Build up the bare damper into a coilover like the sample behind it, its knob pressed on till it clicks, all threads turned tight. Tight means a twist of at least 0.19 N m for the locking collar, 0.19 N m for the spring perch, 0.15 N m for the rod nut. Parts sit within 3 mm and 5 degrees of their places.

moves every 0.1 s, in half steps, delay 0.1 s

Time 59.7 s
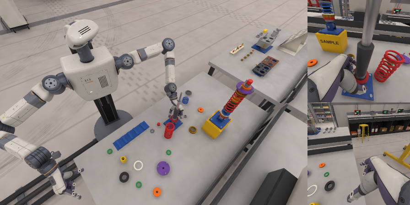C553 R416700276559580511519500402072t515488623i515606624m506543574r490540566l479539560e307671329 L545728386474577441408500540044t515494624i515413625m506456574r490459566l479461560e529651496

L498500500500486500500
L498502500500482500500
L496500501500458500500
L492500500500430500500
L490500500500412500500t500495500i500505500
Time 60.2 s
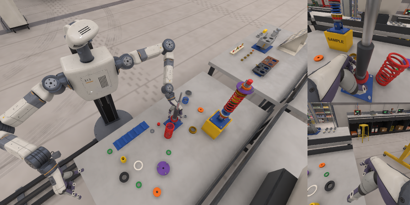C553 R416700276559580511519500402072t515488623i515606624m506543574r490540566l479539560e307671329 L545728386484577438403500524044t515494624i515413625m506456574r490459566l479461560e530653494

L488500497500408500500
L488502497500406500500t500495500i500505500e529604396
L488502497500414500500t500496500i500505500e519598385
L491500496502426498500i500505500
L495500497502450498500t500497500i500499500
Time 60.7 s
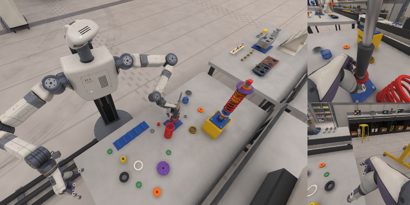C553 R416700276559580511519500402072t515488623i515606624m506543574r490540566l479539560e307671329 L544728386533576445415499448035t515488624i515419625m506456574r490459566l479461560e536677470

Lt501497500i500504500
L502500500500510500500t501492499i501510499m500500497r500500497l500500498
L505502503500538502500t502487499i501516498
L507502504500564500500m500500497r500500497l501500497
L509500504500580500500t501485498i501516498m500500497r500500497l501499497
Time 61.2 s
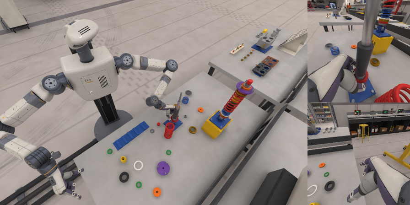C553 R416700276559580511519500402072t515488623i515606624m506543574r490540566l479539560e307671329 L544728386536577447417500444033t515487624i515420625m506456572r490459564l479461558e536677471

L510500502500590500500i502515498m500500497r500500497
L510502500500594500500m500500497r500500497l500500498
L511502498500596500500m500500497r500500497l500500498
L508500500500578500500
L506500499500550502500m500500497r500499497l500499498
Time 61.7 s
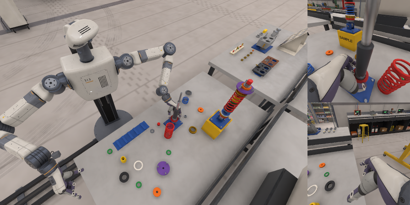C553 R416700276559580511519500402072t515488623i515606624m506543574r490540566l479539560e307671329 L545728386493577436401501512033t515487624i515421625m506456567r490460560l479461554e531655493

L502500498500524502500
L502500498500514502500m500500497l500499498
L500500498500512500500m500499498r499499499
L500500498500512500500
L500500498500512500500
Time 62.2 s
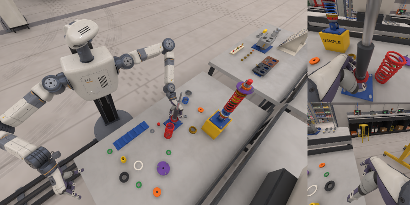C553 R416700276559580511519500402072t515488623i515606624m506543574r490540566l479539560e307671329 L545728386475577441408500539034t515487624i515421625m506456563r490458557l478459551e529651495

L502500500500512500500t500484498r500499499l500499499
L502500500500512500500
L500500498500510500500
L500500498500512500500
L500502500500512500500
